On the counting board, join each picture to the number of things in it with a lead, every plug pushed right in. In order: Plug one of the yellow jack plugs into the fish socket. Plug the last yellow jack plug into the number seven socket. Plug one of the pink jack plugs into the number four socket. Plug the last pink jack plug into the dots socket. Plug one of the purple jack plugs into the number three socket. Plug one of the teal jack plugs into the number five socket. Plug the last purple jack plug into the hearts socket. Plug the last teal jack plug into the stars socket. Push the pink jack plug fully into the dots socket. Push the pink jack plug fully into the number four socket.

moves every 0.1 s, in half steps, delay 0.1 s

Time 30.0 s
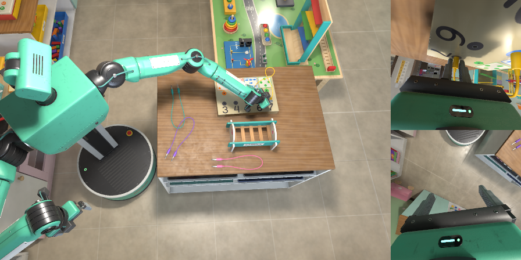C570 R397757264500600500573500568110e321742227 L619861430566570526463500593028e502784447

hold
L496496499
L486482496
L473464490498500502507
L460430482497502510500
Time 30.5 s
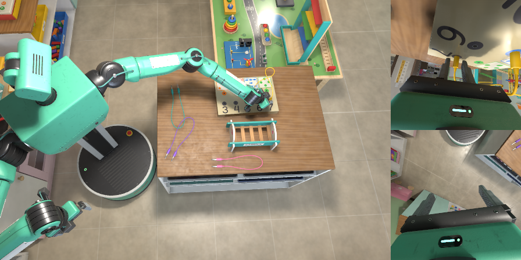C570 R397757263500600500573500568110e321742227 L617859429566570526463501593029e502782451

L449404473493504519500
L440394455490508527500
L432398436489510533500
L427412419489510537500e504468503
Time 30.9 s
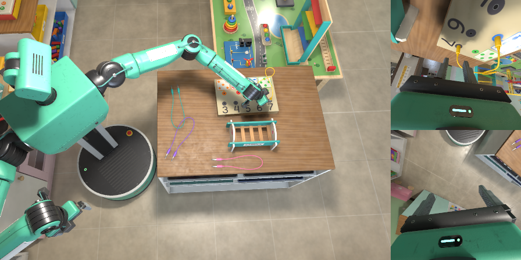C570 R397757264500600500573500568110e321743227 L606839421556581519466501594035e499770461

L422426406489508537500e508480489
L420440398489508537500
L417452391489510537500
L413464387490510539500
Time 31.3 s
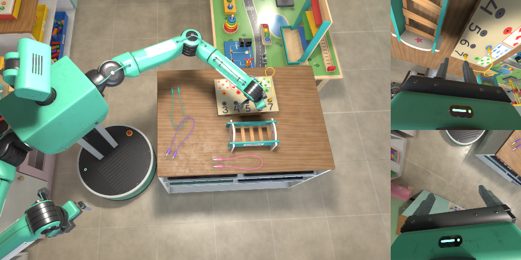C570 R397757263500600500573500568110e321742227 L590825401534594509472501596035e502767457

L411474384492510539500
L412484380492510539500
L414494381493510537500e525522421
L414506381493510537500
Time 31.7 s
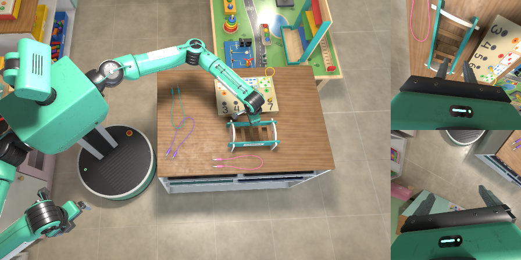C570 R397757263500600500573500568110e321742227 L572820376507600501480500598035e507772444

L414516383493510537500
L415530387495510538500
L420542394495510538500
L425562402497510538500
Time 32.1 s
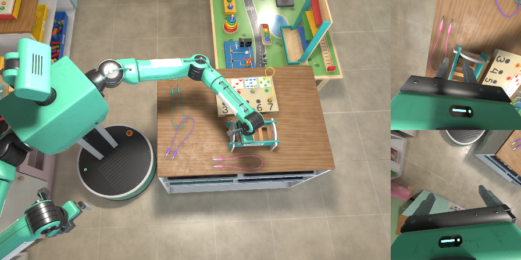C570 R397757263500600500573500568110e321742227 L555826351479598497487500599035e510780425

L432580413497508536500e494546402
L443598435497508536500e487548407
L457610462497508534500e481550408
L473610488498508530500
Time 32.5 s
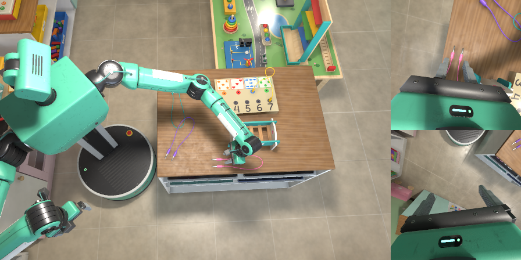C570 R397757263500600500573500568110e321742227 L542845334452588497494500600035e507790405

L487596504499506524500
L495566509500504514500
L497540508499502506500
L497516506
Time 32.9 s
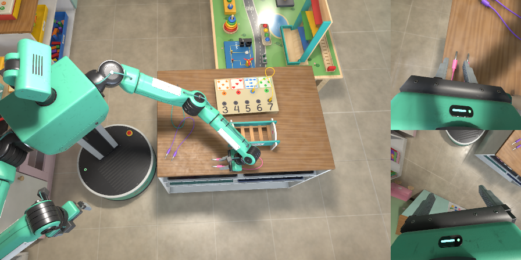C570 R397757263500600500573500568110e321742227 L540863334439579499498500600035e503796393

hold
hold
hold
L498498502
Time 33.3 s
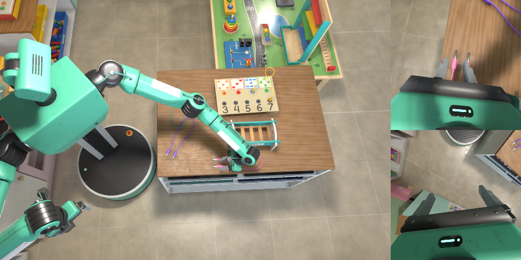C570 R397757263500600500573500568110e321742227 L540865334439579499498500600035e503796393

hold
L498498502
hold
L498498502
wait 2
L496508499502502500493
L496520499
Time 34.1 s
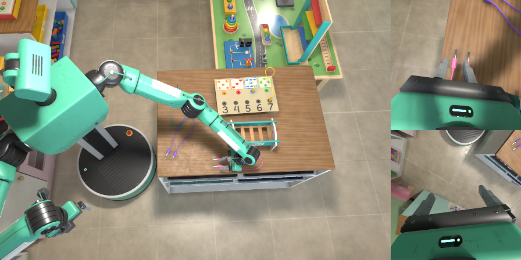C570 R397757264500600500573500568110e321742227 L540866334439579499499500600035e503796391

L494526499500502500500
L496526501500502500500
L496520501
L498512502
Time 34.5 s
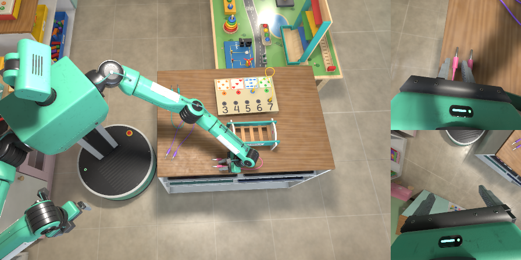C570 R397757263500600500573500568110e321742227 L540872334438579500500500600028e501797384

hold
hold
hold
L494498501500500500471
hold
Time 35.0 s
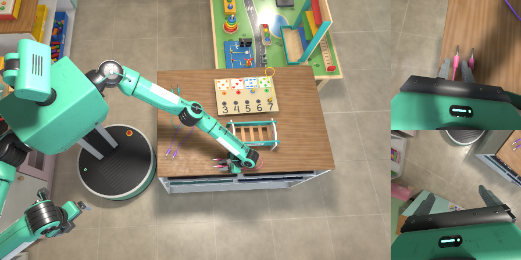C570 R397757263500600500573500568110e321742227 L540873334438579500500499600028e500797382

hold
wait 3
L495496503
hold
L493494505
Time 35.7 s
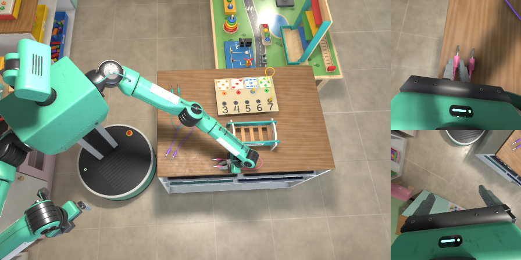C570 R397757263500600500573500568110e321742227 L540873334438579500500499600012e500797382

hold
hold
hold
hold
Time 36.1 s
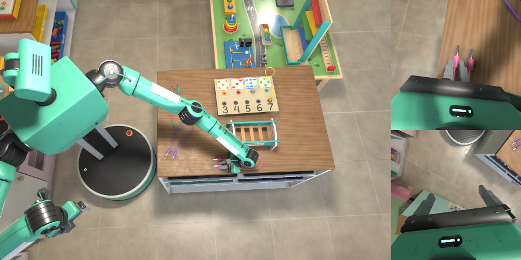C570 R397757263500600500573500568110e321742227 L540873334438579500500499600012e500797384

L484484502
L471472504
L456470508499500494500
L444474508497502490500e511508594
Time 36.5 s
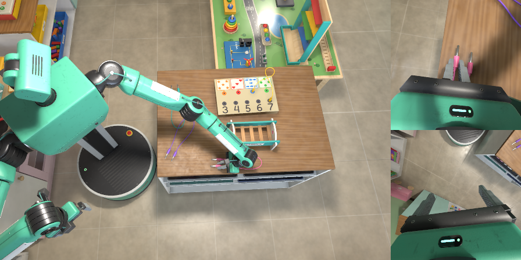C570 R397757263500600500573500568110e321742227 L536869334439579501500499600012e502800397

L436474509500502488500
L435474515501500482500
L429472528500502474500
L427470546498504469500
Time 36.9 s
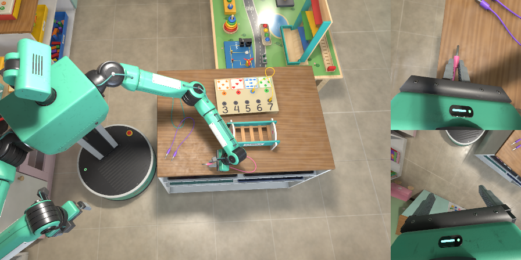C570 R397757263500600500573500568110e321742227 L523864337450587502501499600012e503799419

L433470573497504463500
L445472599498504459500
L461474616498504457500
L476476624496504455500
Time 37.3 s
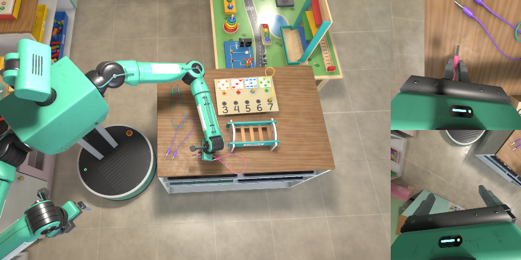C570 R397757264500600500573500568110e321742227 L510859354478597501504500600012e501788447

L492476626497506453500
L506474626498506455500
L521472624496504455500
L537470622495504453500
